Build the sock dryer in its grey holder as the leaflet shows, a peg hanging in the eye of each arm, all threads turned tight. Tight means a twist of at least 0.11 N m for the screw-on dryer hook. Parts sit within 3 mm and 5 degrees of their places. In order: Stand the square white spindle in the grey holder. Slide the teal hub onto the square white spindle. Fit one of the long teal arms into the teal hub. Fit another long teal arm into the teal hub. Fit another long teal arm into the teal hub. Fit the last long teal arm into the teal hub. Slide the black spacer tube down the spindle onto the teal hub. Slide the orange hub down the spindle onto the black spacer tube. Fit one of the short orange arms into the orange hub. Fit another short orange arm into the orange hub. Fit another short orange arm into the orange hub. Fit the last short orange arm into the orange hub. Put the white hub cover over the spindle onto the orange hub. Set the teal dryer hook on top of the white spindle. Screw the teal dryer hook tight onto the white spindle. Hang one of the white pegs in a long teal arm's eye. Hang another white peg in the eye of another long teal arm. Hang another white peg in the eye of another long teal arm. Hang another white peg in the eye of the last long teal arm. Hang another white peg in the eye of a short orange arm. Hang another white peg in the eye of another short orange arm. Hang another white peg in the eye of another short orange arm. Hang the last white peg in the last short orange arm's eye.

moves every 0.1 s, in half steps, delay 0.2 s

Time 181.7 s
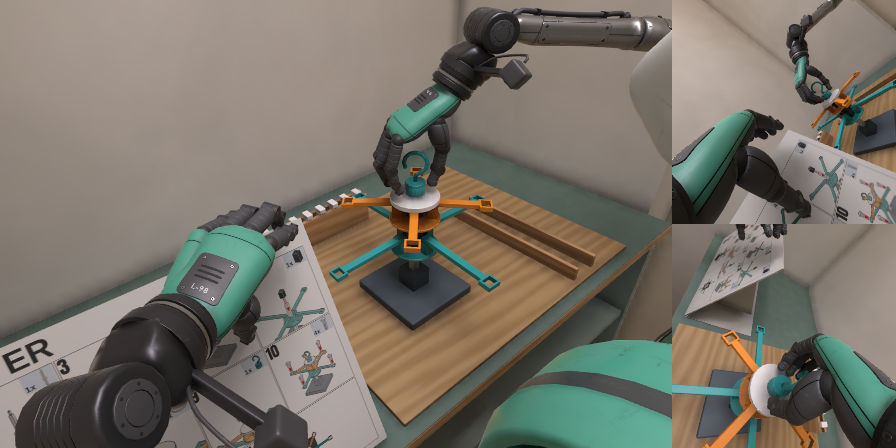C535 R522583391501600501408501461037t515520624i521572625m504573625r488573622l473575609e622551401 L474575332501574567463563432096t515512623i521394624m504394625r487393622l472396602e486613232

R501500498498374499500e385510485
R503500499498374499500e381490473
R503498499499394497500
R501500498499418497500
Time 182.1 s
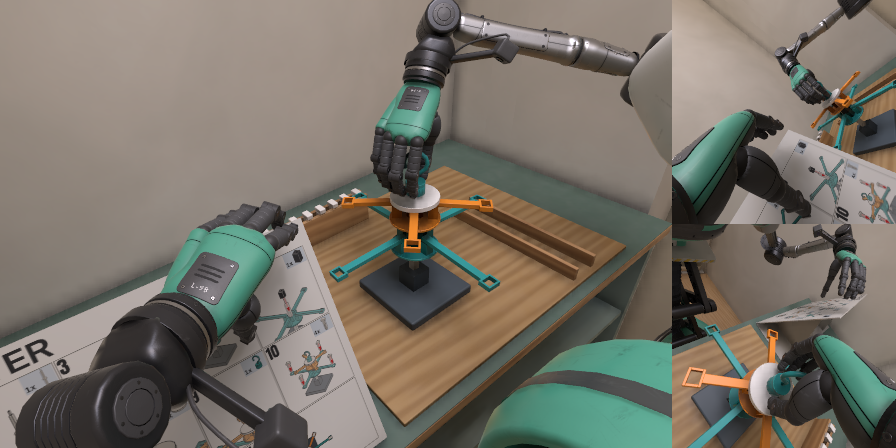C535 R522583391499600500470500405037t515520624i521572625m504573625r488573622l473575609e601554399 L474575332501574567463562431096t515512623i521394624m504394625r487393622l472396602e486613232

R501500498499434497500e436478469
R503502499499438497500e453440462
R502498501501456498500e471434466
hold
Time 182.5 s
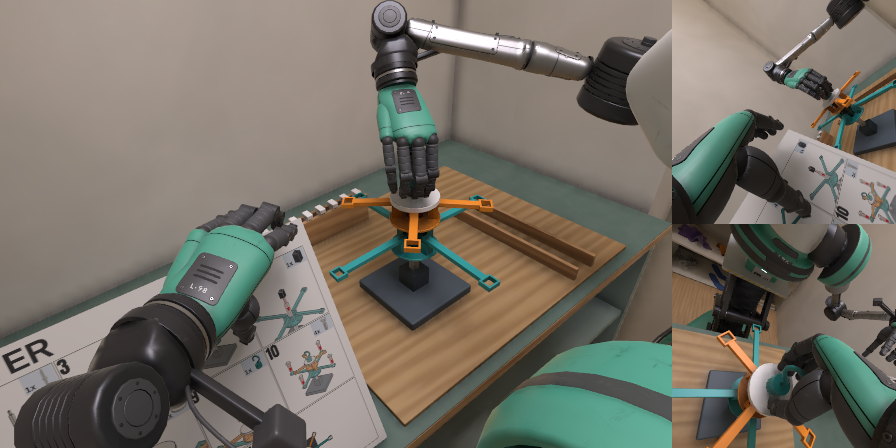C535 R522583391500600499526499404037t515520624i521572625m504573625r488573622l473575609e588549393 L474575332501574567463563432096t515512623i521394624m504394625r487393622l472396602e486613232

hold
R501500503500500500500
hold
hold
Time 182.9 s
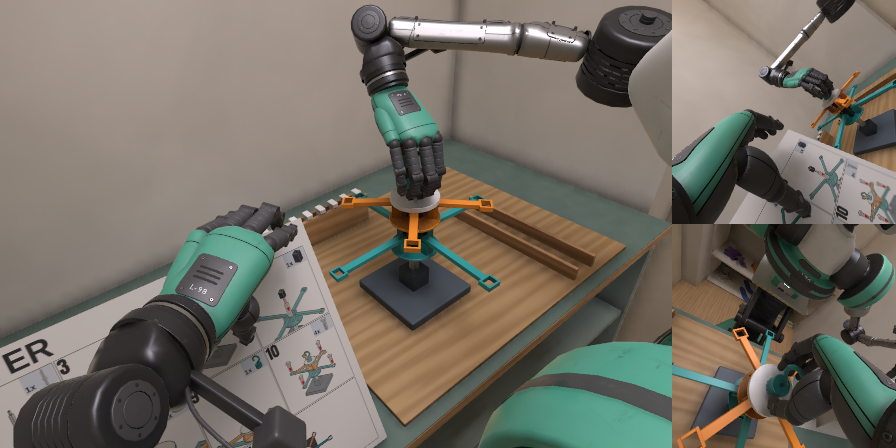C535 R522583391500600499540499408037t515520624i521572625m504573625r488573622l473575609e586544391 L474575332501574567463563432096t515512623i521394624m504394625r487393622l472396602e486613232

Rt500504500i500497500m500496500r500496500l500497500
Rt500506500i500496500m500495500r500495500l500496500
Ri500496500r500495500l500496500
R502500501500502500500t500505500i500496500m500495500r500495500l500496500
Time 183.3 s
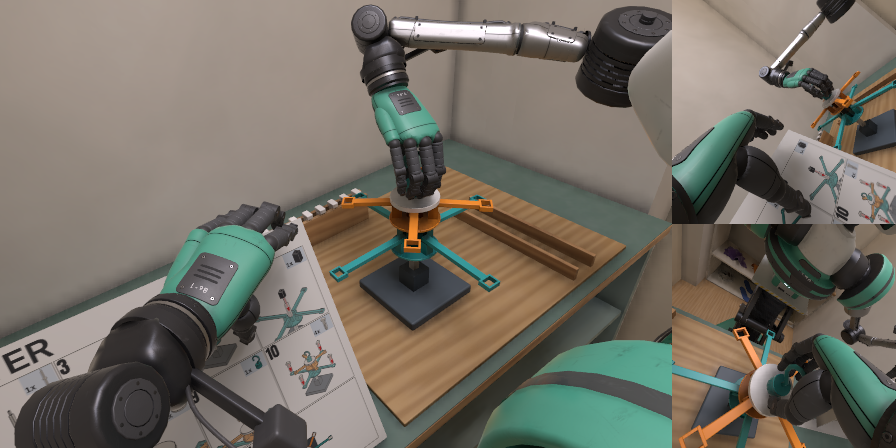C535 R522583391500600499540499408032t515523624i521570625m504570625r488570622l473573609e586544391 L474575332501574567463563432096t515512623i521394624m504394625r487393622l472396602e486613232

R500500500500504500500t500504500i500496500m500495500r500495500l500495500
R501498498500506500500t500501500i500496500r500495500l500495500
R501498498500512500500t500499500i500498500m500501500r500495500l500495500
R500500500500528500500t500507498i500498499m500499499l500496500
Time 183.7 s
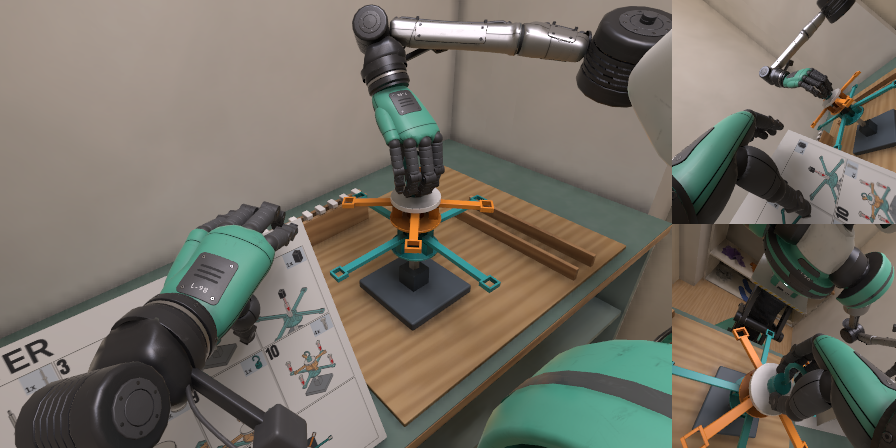C535 R522583391500600499538499407025t515526625i521566625m504566626r488564622l473567609e587544391 L474575332501574567463563432096t515512623i521394624m504394625r487393622l472396602e486613232

R500500500500564500500t501515497i499496499m500497499e554494523 Le501500498
R500500500500600500500t502517496i499495499m500495499
R500500500500620500500t502513497
R501498498500624500500t502512497i500492498m500494498
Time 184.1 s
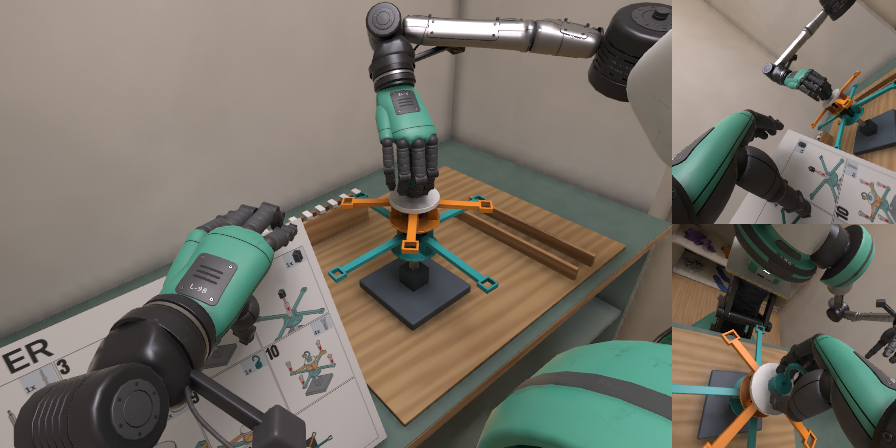C535 R522583391501600500488500401023t515529624i521567626m504567626r488561622l473563609e597543395 L474575332501574567463563432096t515512623i521394624m504394625r487393622l472396602e486613232

R499500497500624500500t501514496i500491497
R498500499499624502500m500493497
R498500499499622502500t502516495i499490497m500492497r500499500l500498500e591452483
R498498499499616502500i499491498
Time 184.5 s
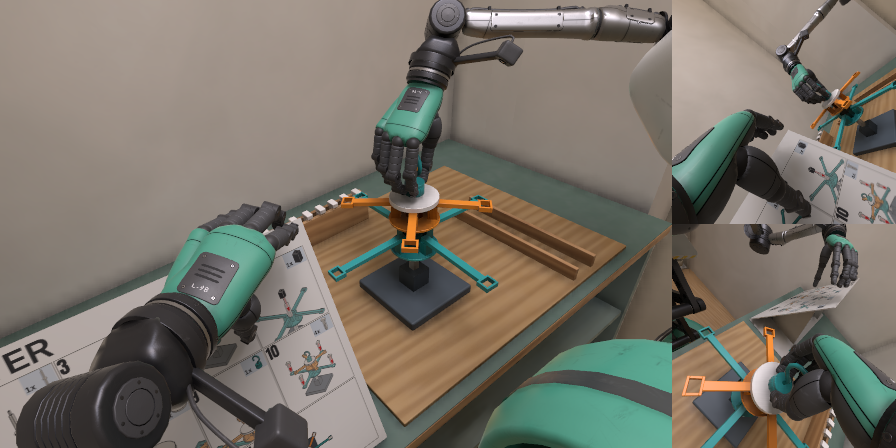C535 R522583391502600500424501435022t515529624i521565625m504566625r488561622l473563609e619540399 L474575332501574567463563432096t515512623i521394624m504394625r487393622l472396602e486613232

R498498499501610503500
R498498499501606503500e517410445
R498498499502604501500
R497498501503604499500
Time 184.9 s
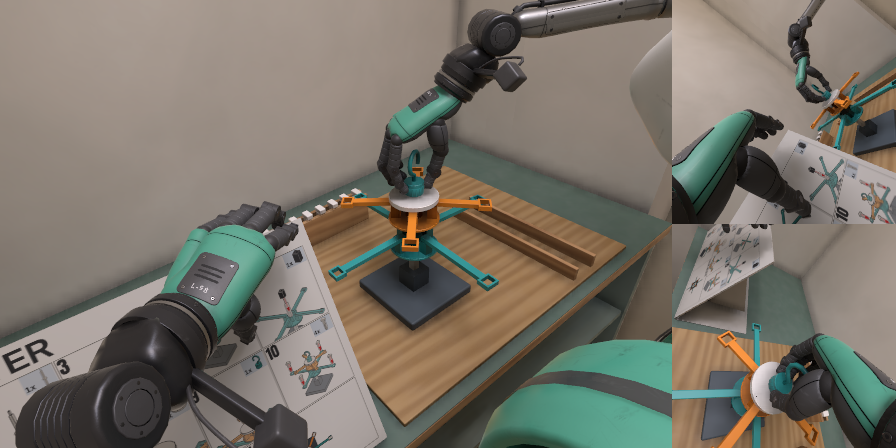C535 R521583391501600499400501507022t515529624i521566625m503566625r488560622l472561609e628526391 L474575332501574567463563432096t515512623i521394624m504394625r487393622l472396602e486613232

R497500501503604499500e452436447
R499500502503612499500e438478483
R499500504503620499500e422510507
R498500506503624499500
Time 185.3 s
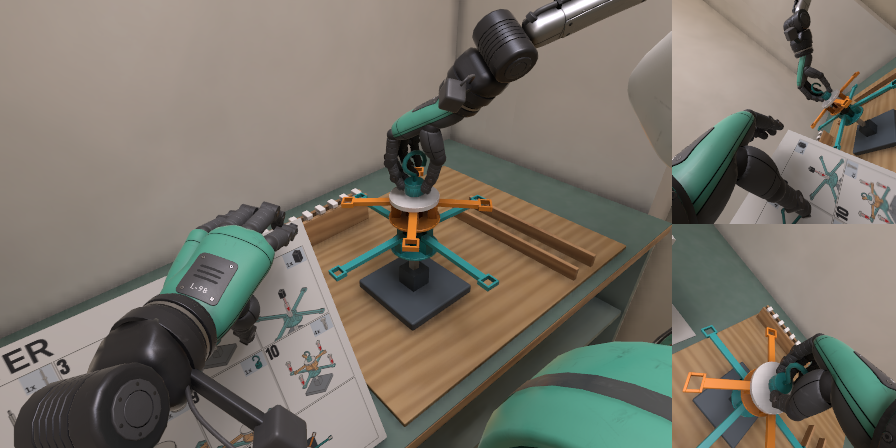C535 R521583391501600498431502572022t516529624i521565625m503566625r488560622l472561609e620513381 L474575332501574567463563432096t515512623i521394624m504394625r487393622l472396602e486613232

R499500504503624499500t500516495m501493498
R500498500501626498500e391502468
R502498501501626498500
R504498501501626496500
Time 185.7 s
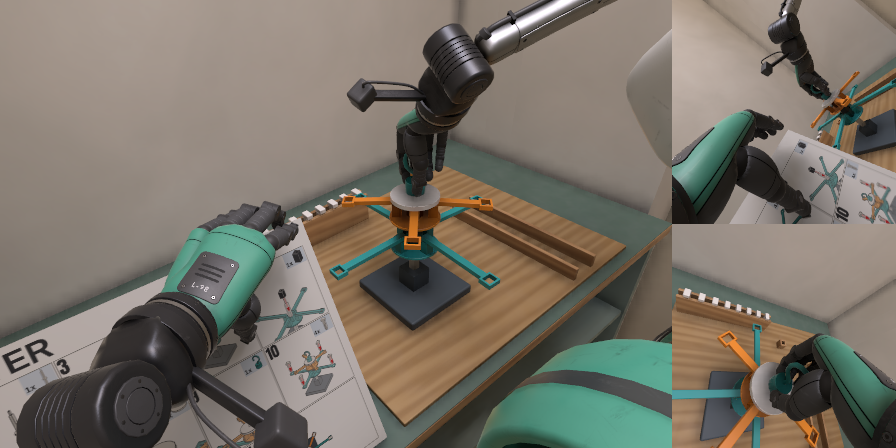C535 R521583392499600499509501600022t515529624i521565625m504566625r488560622l472561609e601514378 L474575332501574567463563432096t515512623i521394624m504394625r487393622l472396602e486613232

R504498501501624496500
R503498499501624498500
R503498499501616498500
R503498499499578497500
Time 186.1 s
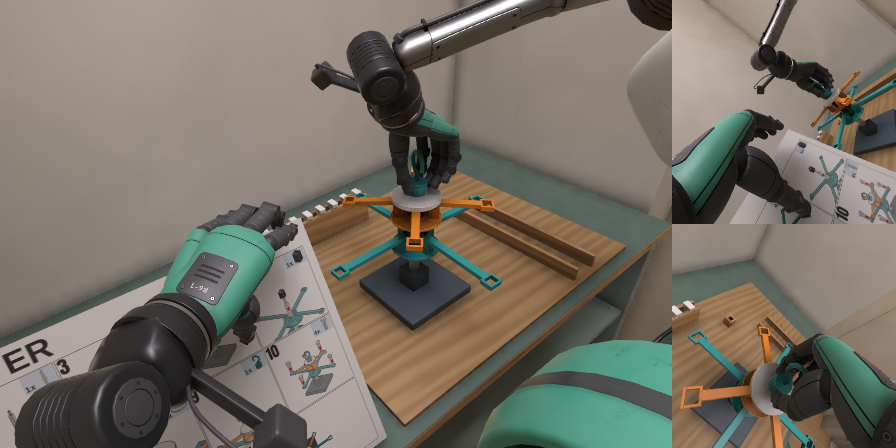C535 R521583392500600500582501558022t514529624i521565625m504566626r488560622l472561609e583520374 L474575332501574567463563431096t515512623i521394624m504394625r487393622l472396602e486613232

hold
hold
Rt502511498i500493498m500494498
hold
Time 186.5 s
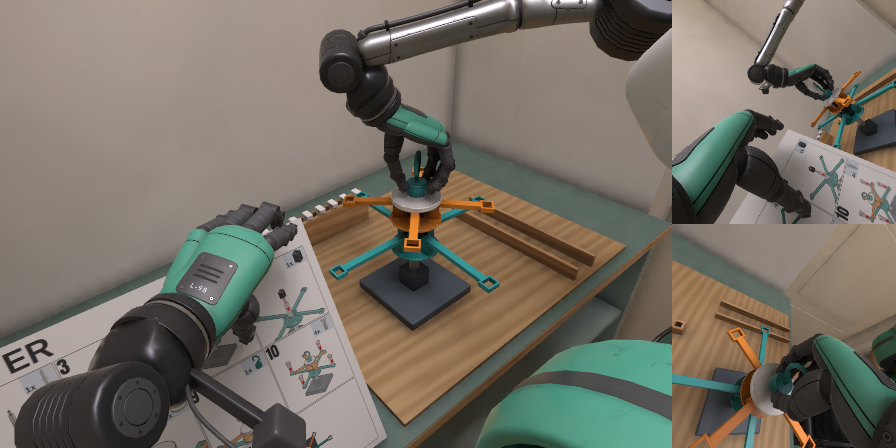C535 R522583392501600499596500527022t514529624i521565625m504566626r488560622l472561609e578525374 L474575332501574567463563432096t515512623i521394624m504394625r487393622l472396602e486613232

hold
Ri499494498
hold
Rt501509498i499496499m500496499
Rt500502500i500499500m500499500
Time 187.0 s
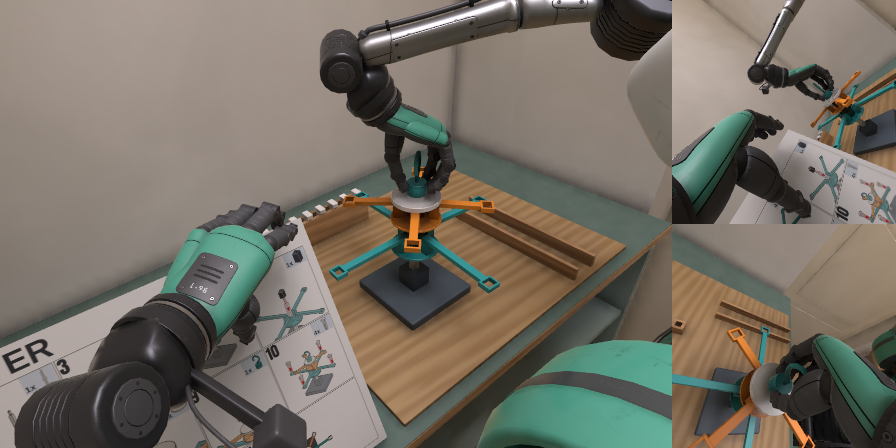C535 R522583392501600499596500527023t515528625i521566625m504566626r488560622l472561609e578525374 L474575332501574567463563432096t515512623i521394624m504394625r487393622l472396602e486613232

R503498499500498500500t500499500i501500500m500501500r500501500l500501500
R503498499500494500500t500499500i501501500m500501500r500502500l500502500
R500500500500480500500t500498500i500502500m500502500r500503500l500503500
R498500499500440500500t500498500i500503500m500503500r500503500l500503500
R498500499500400500500t500493500i500506500m500506500r500508500l500508500
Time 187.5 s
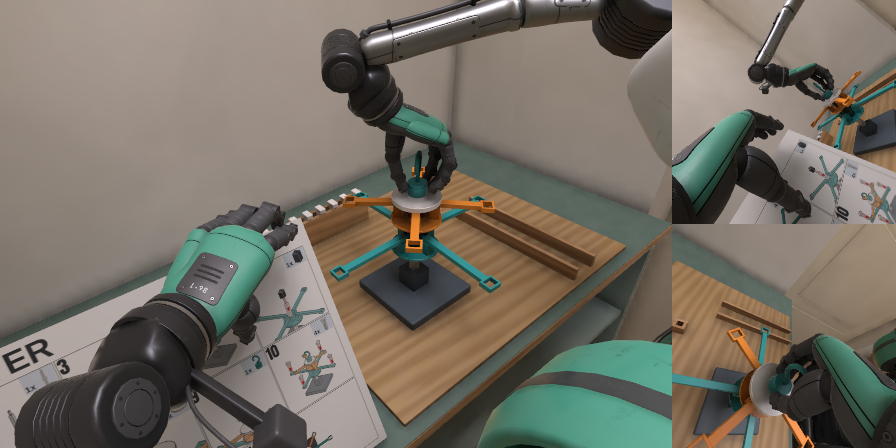C535 R522583392501600499594500533027t515526625i522567625m503568626r488562622l472563609e579524374 L474575332501574567463563432096t515512623i521394624m504394625r487393622l472396602e486613232

R498498499499378502500t500495500i500505500r500511500l500510500e574460519
R498500499499374502500r500509500l500510500
R499500497499374502500m500500499
R499500497500374500500e603496541
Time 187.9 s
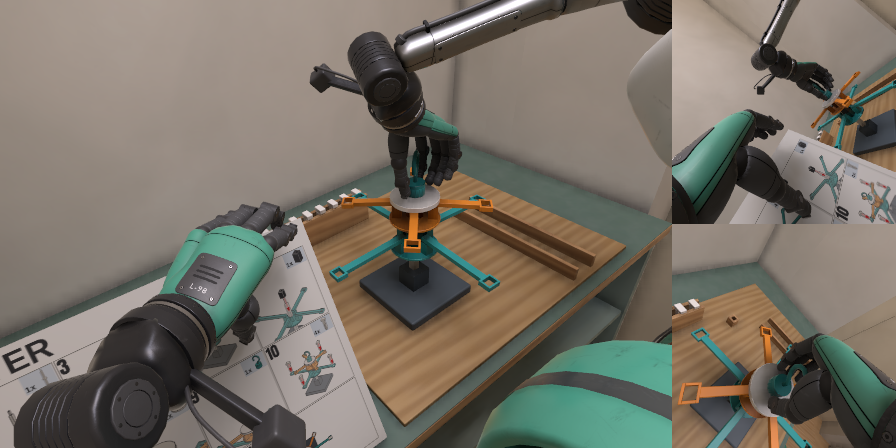C535 R521583392500600499546501589038t514521625i522573625m503573626r488572622l472573609e592518378 L474575332501574567463563432096t515512623i521394624m504394625r487393622l472396602e486613232

R499500497499374502500
R501500498499374502500e611528547
R501500496499376502500
R503498499499376502500
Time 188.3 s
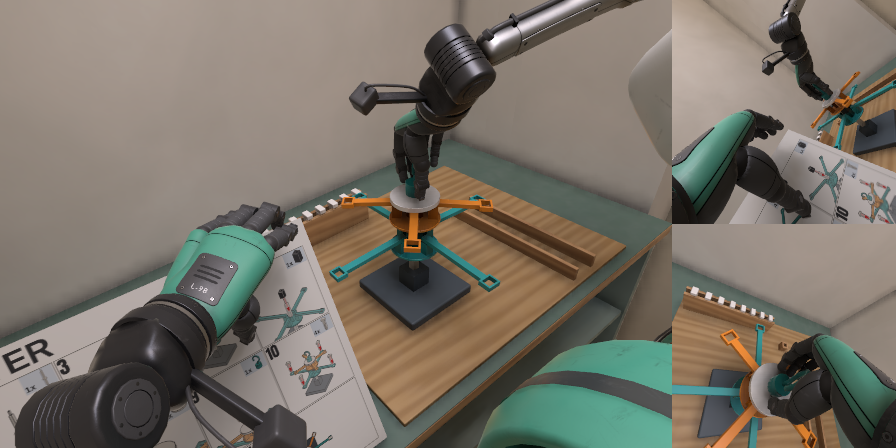C535 R521584391501600499461501592038t514520625i522573625m504573625r488573622l472575609e612520387 L474575332501574567463563432096t515512623i521394624m504394625r487393622l472396602e486613232

R503498499497382503500e577570541
R502500501497388503500
R500498500497394503500e525580535
R499500502497396501500e499606542
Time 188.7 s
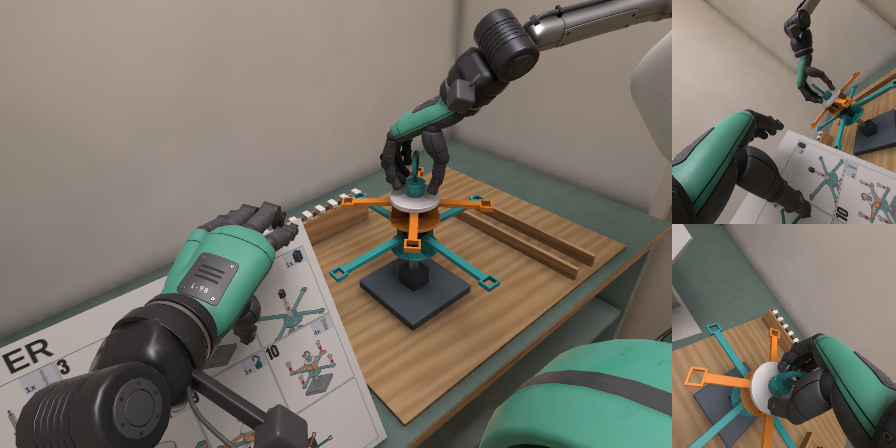C535 R521583390501600500406501533038t514520625i522573625m503573625r488573622l472575609e628532395 L474575332501574567463563432096t515512623i521394624m504394625r487393622l472396602e486613232

R501500503497394501500e474608536
R503504503496388501500
R502500501496382501500
R503502499496376499500e407534502
